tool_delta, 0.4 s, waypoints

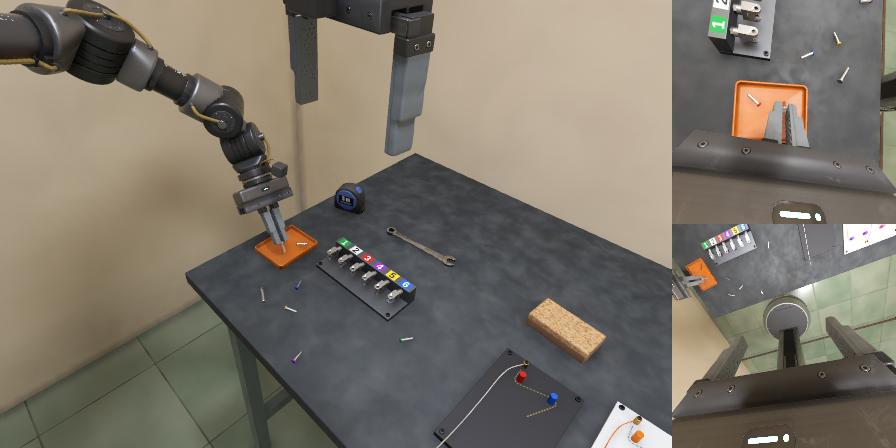R 12 142 334, 0 100 0, 61 0 -79, 110. L -113 580 690, 35 82 -46, -79 0 -61, 7. Camera 1420, 1 62 79, 100 -1 0

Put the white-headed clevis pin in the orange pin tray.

R500500500 L484500507500500500493
